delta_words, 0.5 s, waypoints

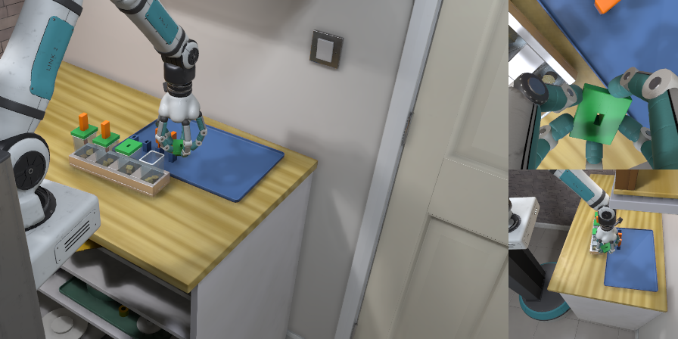R -132 777 1236, 0 100 0, 87 0 -50, 48, tips 0 -28 145, 34 -11 146, 19 26 146, -20 30 146, -24 -9 145. Base. Camera 894, 4 56 83, 100 -8 0

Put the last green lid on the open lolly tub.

R left 38 up 31 near 17 cw 31 close 15t500506498i486506495m490486494r509488495l504511497 B500500500
